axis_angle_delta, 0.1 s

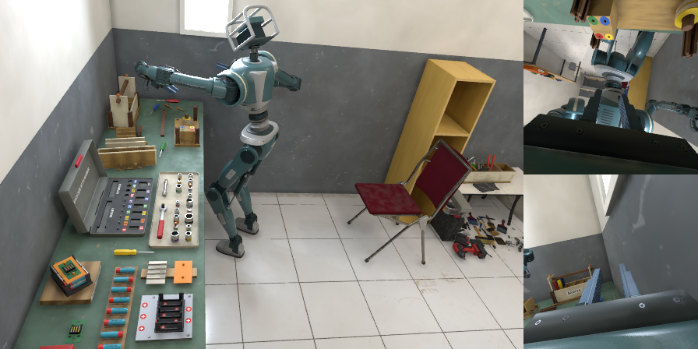R 397 -326 287, 94 29 20, 29 -96 0, 31. L 398 178 276, -83 -24 -50, 28 -96 -1, 32. Base. Camera -744 1898 1143, 26 -79 -56, -92 -39 11

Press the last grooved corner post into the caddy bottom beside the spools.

right position: 0.0 0.0 0.0
left position: 0.8 0.2 0.1; rotation: -0.01 -0.35 -0.94 5.9; gripper: 3.7
base: 0.0 0.0 0.0
